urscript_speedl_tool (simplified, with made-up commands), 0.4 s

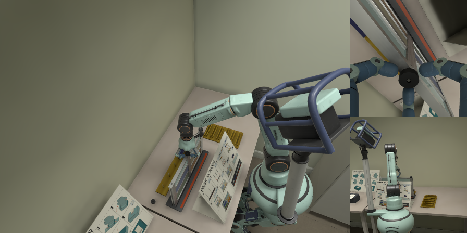R -10 1018 692, 0 100 0, -1 0 -100, 34, tips 0 -25 132, 22 12 132, -22 13 133. Base. Camera 1266, -6 72 69, 100 8 0

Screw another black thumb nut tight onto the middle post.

speedl(in_tool([0.000, 0.000, 0.000, 0.02, -0.01, -1.99]), a=5)
rq_move(194)
set_thumb([0.000, 0.000, 0.000])
set_index([0.000, 0.000, 0.000])
set_middle([0.000, 0.000, 0.000])
set_base([0.000, 0.000, 0.000])
